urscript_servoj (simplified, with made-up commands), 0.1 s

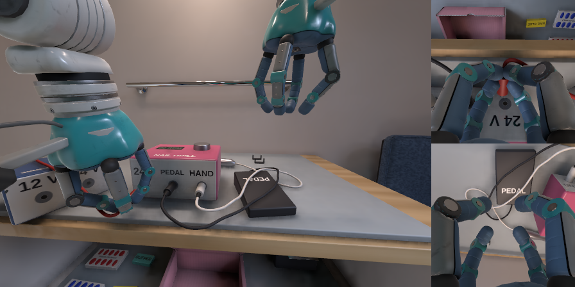R joints 118 68 -85 126 113 -83 44, 364 -182 178, 10 -1 -99, 81 59 7, 37, tips 0 -25 123, 25 0 123, 0 25 123, -25 0 124. L joints 96 41 -80 123 81 -79 40, 377 59 45, 20 -7 -98, -44 89 -16, 9, tips 0 9 120, 8 0 120, 0 -14 122, -15 0 123. Torso joints 320. Base. Camera 169 -23 164, 95 -24 -19, -24 -97 0
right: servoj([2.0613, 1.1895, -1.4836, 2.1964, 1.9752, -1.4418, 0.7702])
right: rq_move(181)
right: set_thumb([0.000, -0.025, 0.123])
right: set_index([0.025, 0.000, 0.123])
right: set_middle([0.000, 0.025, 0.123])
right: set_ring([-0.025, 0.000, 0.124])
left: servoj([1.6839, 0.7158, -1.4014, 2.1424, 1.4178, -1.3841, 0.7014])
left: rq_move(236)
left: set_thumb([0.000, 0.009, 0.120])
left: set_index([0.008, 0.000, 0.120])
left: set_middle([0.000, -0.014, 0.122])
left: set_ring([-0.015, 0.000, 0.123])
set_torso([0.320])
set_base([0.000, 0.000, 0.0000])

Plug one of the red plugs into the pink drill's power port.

right: rq_move(180)
right: set_middle([0.000, 0.026, 0.123])
right: set_ring([-0.026, 0.000, 0.123])
left: servoj([1.6840, 0.7094, -1.3974, 2.1127, 1.4425, -1.3852, 0.6743])
left: rq_move(255)
left: set_thumb([0.000, 0.004, 0.117])
left: set_index([-0.001, 0.000, 0.114])
left: set_middle([0.000, 0.002, 0.114])
left: set_ring([0.002, 0.000, 0.113])
set_base([0.000, 0.000, 0.0004])
